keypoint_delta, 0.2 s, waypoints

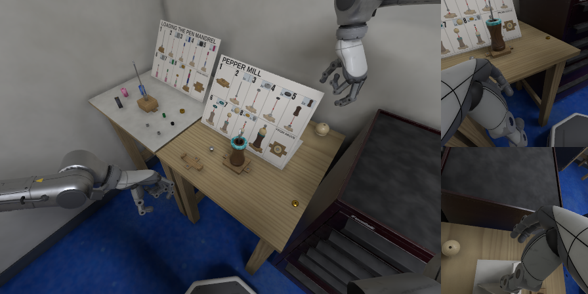R 345 343 522, -11 94 31, 39 33 -86, 69, tips 12 9 134, 26 94 136, 7 94 135, -11 43 71. L -180 561 250, 32 88 -36, -74 0 -67, 27, tips 15 -21 122, 17 -81 123, 7 -47 80, -11 -43 71. Base. Camera 624, 0 76 65, 100 0 0

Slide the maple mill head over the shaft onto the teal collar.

R521520521482505485510500488t500500500i500500500m500500500r500500500 L500500500497500497503500503t500501500i500500500m500500500r500500500 B500500500
